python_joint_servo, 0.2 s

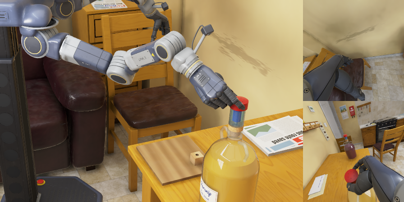R joints 19 81 40 52 -30 -62 46, 681 -603 393, 76 9 -64, 12 -99 0, 27, tips 14 18 124, 15 75 125, 6 45 63, -10 43 56, -22 41 51. L joints 43 96 -82 100 62 -103 103, 520 235 271, 3 -5 -100, -63 -77 2, 96, tips 15 12 123, 21 -106 124, 4 -106 125, -13 -107 122, -28 -104 102. Torso joints 549. Base. Camera 398 -1660 950, 4 88 -47, 100 -3 2
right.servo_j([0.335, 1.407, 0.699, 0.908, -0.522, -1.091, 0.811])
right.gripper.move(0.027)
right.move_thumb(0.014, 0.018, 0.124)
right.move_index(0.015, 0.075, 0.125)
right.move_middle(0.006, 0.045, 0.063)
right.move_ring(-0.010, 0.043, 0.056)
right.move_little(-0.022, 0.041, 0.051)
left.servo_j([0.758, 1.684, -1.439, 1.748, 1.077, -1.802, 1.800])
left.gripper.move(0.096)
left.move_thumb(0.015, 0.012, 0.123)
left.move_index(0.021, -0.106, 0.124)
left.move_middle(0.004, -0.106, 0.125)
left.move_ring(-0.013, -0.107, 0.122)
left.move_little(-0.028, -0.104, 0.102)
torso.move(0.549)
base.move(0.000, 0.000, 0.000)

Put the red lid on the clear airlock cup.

right.servo_j([0.333, 1.396, 0.701, 0.912, -0.518, -1.085, 0.809])
right.gripper.move(0.012)
right.move_thumb(0.016, 0.038, 0.120)
right.move_index(0.017, 0.055, 0.121)
right.move_ring(-0.010, 0.044, 0.056)
right.move_little(-0.021, 0.041, 0.052)
